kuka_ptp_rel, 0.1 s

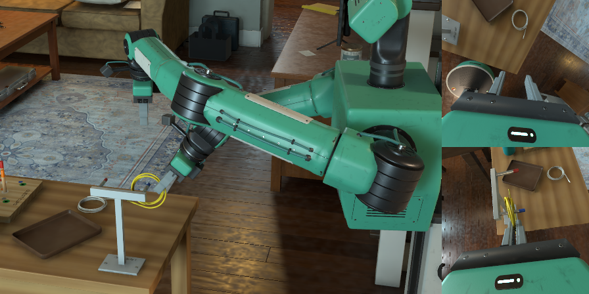R joints 67 18 -70 119 35 -113 87, 553 -25 970, 61 -8 -79, -14 -99 -1, 5. L joints 106 -15 -98 52 -67 77 -108, 624 -245 1064, 5 -22 -97, 11 -97 22, 45. Torso joints 595. Camera 313 1512 1781, 6 -91 -41, -100 -7 1

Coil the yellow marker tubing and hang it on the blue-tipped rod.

R: PTP_REL {A1 0.89, A2 0.29, A3 -2.09, A4 -0.48, A5 0.42, A6 1.60, A7 1.40}
R: GRIP(0.0)
L: PTP_REL {A1 -0.06, A2 0.05, A3 -0.04, A4 0.10, A5 -0.04, A6 -0.09, A7 0.03}
SET_torso({t1 0.9})
